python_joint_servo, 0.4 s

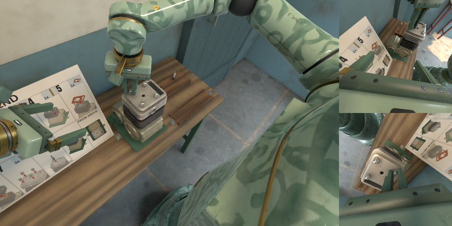R joints 106 11 -103 88 -108 95 -90, 473 -7 1013, 0 1 -100, 69 72 0, 12. L joints 45 53 -35 103 -99 80 -71, 490 185 1023, 15 -80 -58, -98 -19 1, 110. Torso joints 344. Base. Camera 177 209 1457, 30 -47 -83, -69 -71 15
right.servo_j([1.853, 0.197, -1.797, 1.535, -1.892, 1.653, -1.575])
right.gripper.move(0.012)
left.servo_j([0.792, 0.919, -0.607, 1.803, -1.730, 1.395, -1.244])
left.gripper.move(0.110)
torso.move(0.344)
base.move(0.000, 0.000, 0.000)

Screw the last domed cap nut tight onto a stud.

right.servo_j([1.804, 0.209, -1.735, 1.537, -1.972, 1.720, -0.639])
right.gripper.move(0.007)
left.servo_j([0.792, 0.919, -0.607, 1.804, -1.731, 1.395, -1.242])
